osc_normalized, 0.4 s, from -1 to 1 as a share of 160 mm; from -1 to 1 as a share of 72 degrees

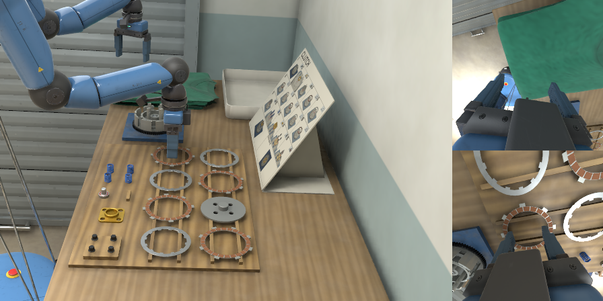R 523 -172 42, 0 0 -100, -36 -93 0, 58. L 553 352 137, 0 0 -100, 72 -70 0, 94. Base. Camera 43 -1519 777, 38 80 -46, 91 -40 7

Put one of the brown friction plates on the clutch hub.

[-0.001, -0.003, -0.079, 0.000, 0.000, 0.000, -0.24, 0.000, 0.000, 0.000, 0.000, 0.000, 0.000, -1.00, 0.000, 0.000, 0.000]
